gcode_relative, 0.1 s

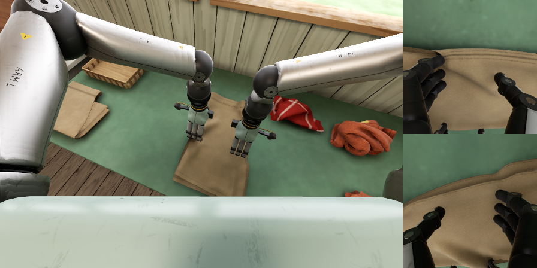R 409 -161 43, -1 1 -100, -94 34 1, 80, tips 0 -50 145, 23 48 147, 0 48 147, -23 47 147. L 478 7 46, 0 0 -100, 94 -35 0, 79, tips 0 49 145, 23 -47 147, 0 -48 146, -23 -48 147. Base. Head 0 60. Camera 122 -1 619, 49 0 -87, 0 -100 0

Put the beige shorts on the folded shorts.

T1 G91 G1 X-0.1 Y0.2 Z-1.9 A0.0 B0.0 C0.0 S80.6
T2 G91 G1 X-0.1 Y0.1 Z-1.9 A0.0 B0.0 C0.0 S79.7
